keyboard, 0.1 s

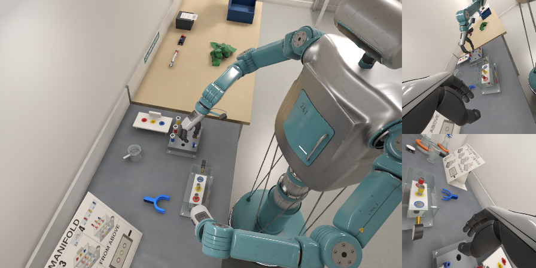R 11 924 732, 0 100 -1, -87 0 -49, 23, tips 15 28 125, 24 66 125, 7 66 125. L 52 855 319, 0 100 0, 41 0 -91, 28, tips 15 -25 125, 21 -68 125, 4 -69 125. Base. Camera 1066, 5 77 63, 100 -6 0

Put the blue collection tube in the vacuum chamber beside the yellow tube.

R> a5 w22
